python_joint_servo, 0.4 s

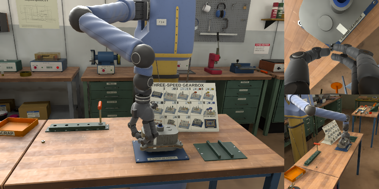R joints 82 31 -102 78 -73 -4 98, 862 -217 87, 0 -1 -100, 78 63 -1, 4, tips 0 -15 158, 15 14 160, -15 9 159. Torso joints 914. Base. Camera 1659 -272 552, -95 6 -31, 6 100 2
arm.servo_j([1.426, 0.543, -1.782, 1.361, -1.273, -0.071, 1.715])
arm.gripper.move(0.004)
arm.move_thumb(0.000, -0.015, 0.158)
arm.move_index(0.015, 0.014, 0.160)
arm.move_middle(-0.015, 0.009, 0.159)
torso.move(0.914)
base.move(0.000, 0.000, 0.000)

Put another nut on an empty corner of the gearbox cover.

arm.servo_j([1.420, 0.545, -1.780, 1.360, -1.262, -0.074, 1.711])
arm.gripper.move(0.000)
arm.move_thumb(0.000, -0.014, 0.157)
arm.move_index(0.015, 0.010, 0.159)
